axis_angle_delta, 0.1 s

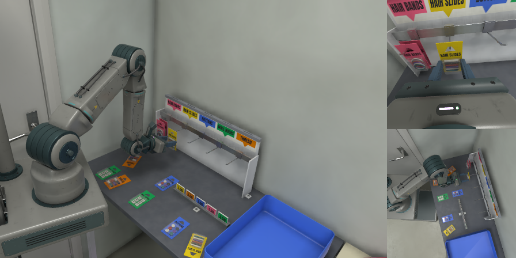R 562 246 130, 91 29 -29, 30 -95 -1, 44. Base. Camera -15 -847 906, 47 73 -50, 86 -50 8

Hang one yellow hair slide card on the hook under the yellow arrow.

position: 2.0 0.5 -0.2; rotation: 0.07 -1.00 0.00 1.5; gripper: 4.2
base: 0.0 0.0 0.0
